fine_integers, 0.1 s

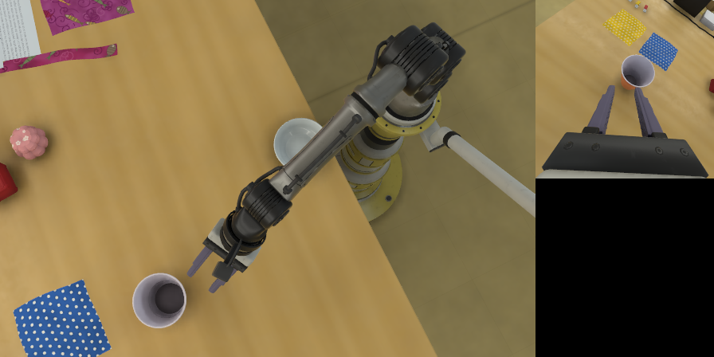R 572 189 187, 61 20 -77, 47 -87 15, 36. Camera 475 240 1125, -9 -17 -98, -90 43 0
57189,18930,18743,-28165,-8000,-10593,3642

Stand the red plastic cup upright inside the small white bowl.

60142,20721,16335,-28059,-7916,-10713,3642
